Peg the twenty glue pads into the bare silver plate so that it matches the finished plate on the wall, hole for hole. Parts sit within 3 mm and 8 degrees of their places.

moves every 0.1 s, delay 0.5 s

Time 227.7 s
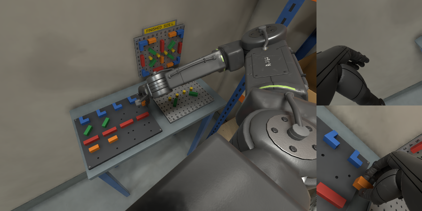C553 R489630356500600499450501587010t513528604i520551605m505550605r492534548l482534543e572556340 L396568279500600500562500421081t513510603i518411604m503410605r489410602l476412586e390519187 E462553

R521512538
R516515528
R511517519
R507515511
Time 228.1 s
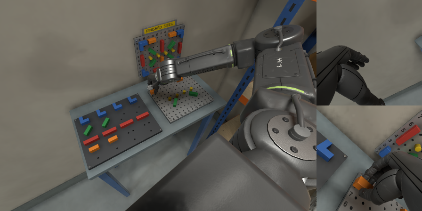C553 R499630375500600499450500587010t513528604i520551605m505550605r492535547l482535543e578555337 L396568279500600500562500421081t513510603i518411604m503410605r489410602l476412586e390519187 E462553

R504513506
R502509502
hold
hold
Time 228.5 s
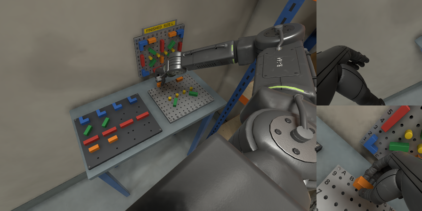C553 R507634388500600499450500587010t513528604i520551605m505550605r491536547l482535543e578554337 L396568279500600500562500421081t513510603i518411604m503410605r489410602l476412586e390519187 E462553

hold
hold
hold
hold
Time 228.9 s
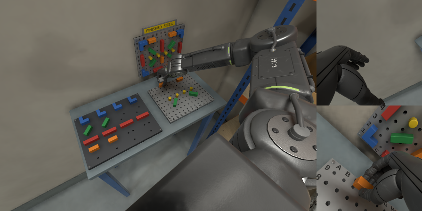C553 R509639391500600500450500587010t513528604i520551605m505550605r491536547l482535543e576556338 L396568279500600500562500421081t513510603i518411604m503410605r489410602l476412586e390519187 E462553

R501500498500499499500
R501501498501498499500
R501503498
R500504498
R500506498
R500506499
R501506499
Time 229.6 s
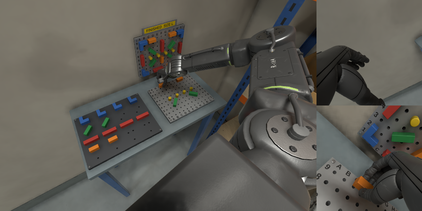C553 R509639391500600500450500587010t513528604i520551605m505550605r491536547l482535543e576556338 L396568279500600500562500421081t513510603i518411604m503410605r489410602l476412586e390519187 E462553

R501504499
hold
hold
hold
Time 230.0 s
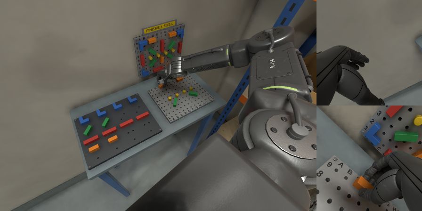C553 R509640391501600501448500586010t513528604i520551605m505550605r491536547l482535543e576557338 L396568279500600500562500421081t513510603i518411604m503410605r489410602l476412586e390519187 E462553

R500499499t500512496i499494499m499494498
R500498499t500504499i500498499m500498499
Rt500499500i500501500m500501500
Rt500499500
